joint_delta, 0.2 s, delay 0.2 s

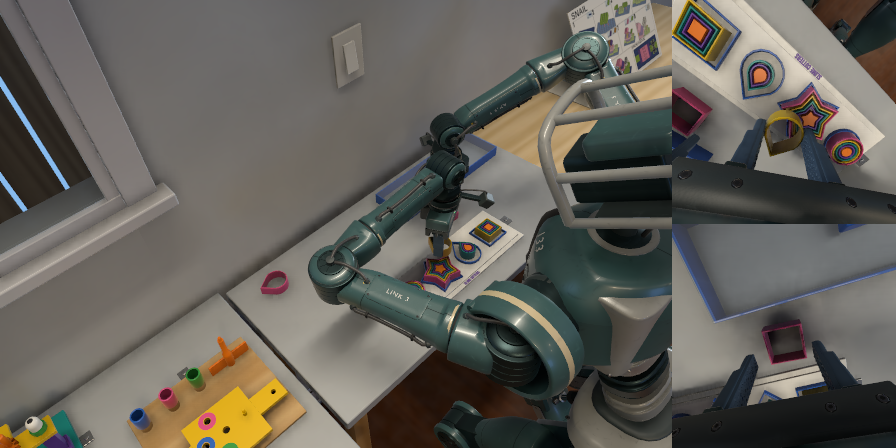R joints 122 22 -125 100 -62 66 65, 448 -91 60, -1 0 -100, -5 -100 0, 67. L joints 90 21 -80 113 94 -99 -61, 353 27 79, -1 0 -100, -45 89 1, 44. Torso joints 263. Base. Camera -140 649 963, 57 -40 -71, -66 -75 -10

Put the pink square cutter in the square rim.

R500500497500497499505500 L493385486463483511482496 B500500500
